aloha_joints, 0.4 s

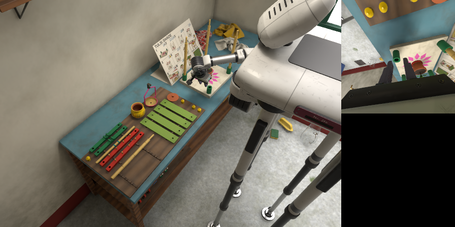R joints 91 89 -102 130 -116 98 -47, 559 -248 145, -3 -39 -92, 100 -5 -1, 28. Torso joints 683. Base. Camera 53 775 1189, 38 -52 -76, -81 -59 -1
[1.585, 1.548, -1.781, 2.265, -2.016, 1.708, -0.825, 0.26, 0.683, 0.000, 0.000, 0.000]

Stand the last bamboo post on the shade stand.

[1.406, 1.465, -1.755, 2.312, -1.865, 1.663, -0.606, 0.26, 0.685, 0.000, 0.000, 0.000]
